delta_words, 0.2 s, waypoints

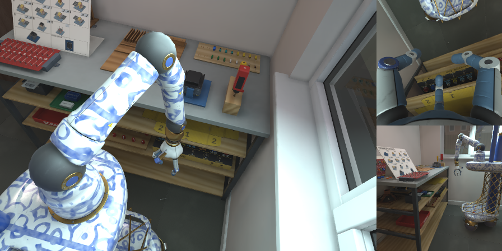R 8 883 484, -6 99 -13, -43 9 90, 64, tips 0 -48 147, 30 17 137, -32 19 140. Base. Camera 1628, 8 78 62, 99 -10 0

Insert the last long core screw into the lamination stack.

R left 12 down 44 away 47 tipaway 4 cw 5 tipright 2 close 21t500512491i490495496m510494493
